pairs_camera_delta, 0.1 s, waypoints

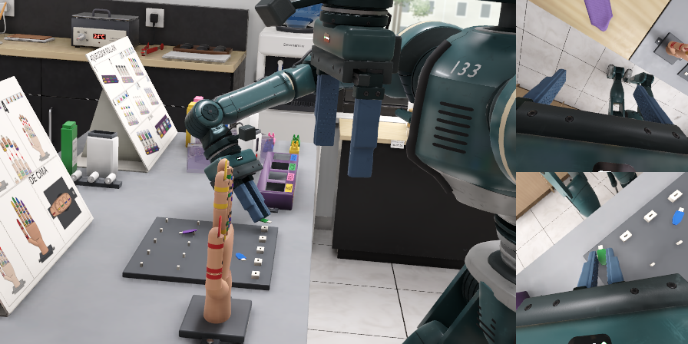R 3 77 1493, 51 85 -13, -54 19 -82, 14. L 82 -24 787, -7 96 27, -19 -27 94, 110. Base. Camera 512, 7 -96 -27

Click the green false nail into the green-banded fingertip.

R: position x=-4 y=-9 z=-14 rotation rx=+3.7 ry=+10.0 rz=+7.9 grip=-3 | L: position x=+0 y=+0 z=+0 | base forward=+1 left=+0 turn_left=+0.0
